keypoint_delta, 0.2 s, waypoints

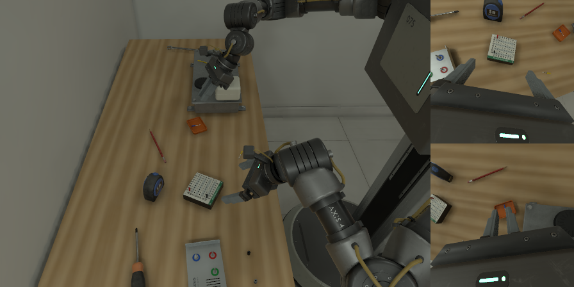R -40 623 810, -55 81 -19, -33 0 95, 17. L 55 648 471, -61 74 28, 42 0 91, 110. Camera 1577, 0 73 69, 100 0 0

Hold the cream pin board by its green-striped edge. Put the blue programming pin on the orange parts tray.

R499499500501500500501500500 L499499499502500500502501500
